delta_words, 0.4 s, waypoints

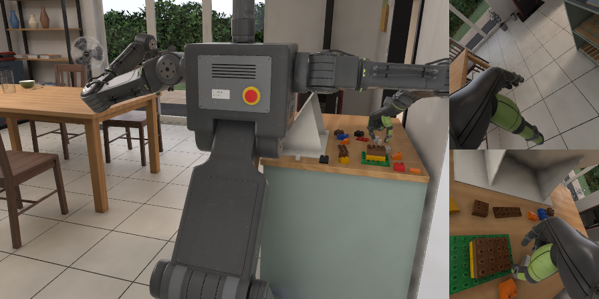R 574 381 1305, 10 99 6, -54 1 84, 25, tips 16 18 124, 16 70 124, 6 44 73, -10 40 65, -21 39 58. L -252 238 1531, 0 100 0, -32 0 -95, 96, tips 15 12 123, 21 -106 124, 4 -106 125, -13 -107 122, -28 -104 102. Base. Camera 1265, 0 31 95, 100 0 0

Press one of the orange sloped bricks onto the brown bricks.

R right 26 near 1 tipnear 1 cw 17 tipleft 2 open 7t500498500i499508501m500500501r500500502l500500502 L right 0 B500500500
